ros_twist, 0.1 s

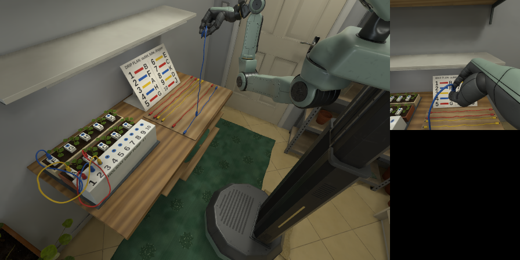R 607 -237 1283, 35 55 -76, 93 -33 19, 1, tips 19 42 148, 22 70 150, 8 54 77, -13 51 68. Base. Camera 206 675 1613, 27 -64 -72, -88 -47 9

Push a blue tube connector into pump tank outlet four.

twist: {linear: {x: -0.039, y: 0.188, z: 0.073}, angular: {x: 0.16, y: -0.23, z: 0.00}}
gripper: {position: 0.000}
thumb: {thumb_x: 0.000, thumb_y: 0.000, thumb_z: 0.000}
index: {index_x: 0.000, index_y: 0.000, index_z: 0.000}
middle: {middle_x: 0.000, middle_y: 0.000, middle_z: 0.000}
ring: {ring_x: 0.000, ring_y: 0.000, ring_z: 0.000}
cmd_vel: {linear: {x: 0.000, y: 0.000}, angular: {z: 0.00}}
